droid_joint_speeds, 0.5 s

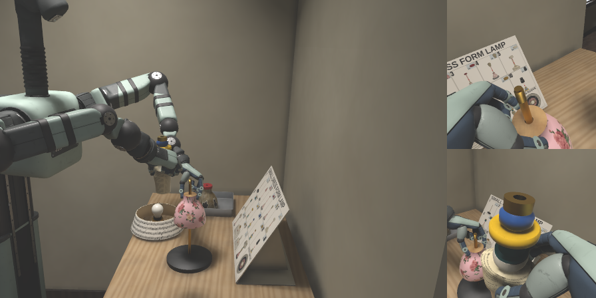R joints 102 55 91 116 46 -9 -32, 468 -70 1113, -24 55 -80, 91 41 0, 41, tips 13 10 105, 20 64 105, 5 62 105, -8 37 47. L joints 118 44 34 120 8 24 -16, 501 118 965, 3 -55 -83, -100 -7 2, 26, tips 14 -10 105, 14 -60 105, 5 -38 53, -9 -36 47. Torso joints 787. Base. Camera 779 -995 1457, -15 95 -27, 99 16 3

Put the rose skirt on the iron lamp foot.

[0.00, 0.00, 0.00, 0.00, 0.00, 0.00, 0.00, 0.68, -0.002, 0.000, -0.001, 0.000, 0.000, 0.000, 0.000, 0.000, 0.000, 0.000, 0.000, 0.000, -0.66, -0.18, -0.08, -0.39, -0.58, 0.12, -0.37, 0.86, 0.000, 0.000, 0.000, 0.000, 0.000, 0.000, 0.000, 0.000, 0.000, 0.000, 0.000, 0.000, 0.000, 0.000, 0.000, 0.000]
